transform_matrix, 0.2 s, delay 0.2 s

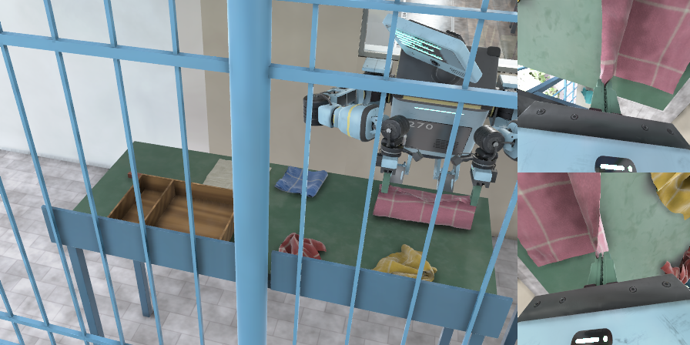R 548 -136 107, 21 0 -98, 98 2 21, 2. L 534 139 108, 21 0 -98, -98 -2 -21, 2. Base. Camera 2028 -111 1170, -78 -24 -58, -29 96 0
right matrix: -0.025 0.977 0.213 0.548 1.000 0.025 0.001 -0.136 -0.004 0.213 -0.977 0.107; gripper: 0.002
left matrix: 0.021 -0.978 0.210 0.534 -1.000 -0.021 0.001 0.139 0.003 -0.210 -0.978 0.108; gripper: 0.002
base: 0.000 0.000 0.000

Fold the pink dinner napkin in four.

right matrix: -0.025 0.964 0.265 0.510 1.000 0.024 0.007 -0.136 0.001 0.266 -0.964 0.106; gripper: 0.000
left matrix: 0.021 -0.966 0.259 0.496 -1.000 -0.021 0.001 0.138 0.004 -0.259 -0.966 0.107; gripper: 0.000
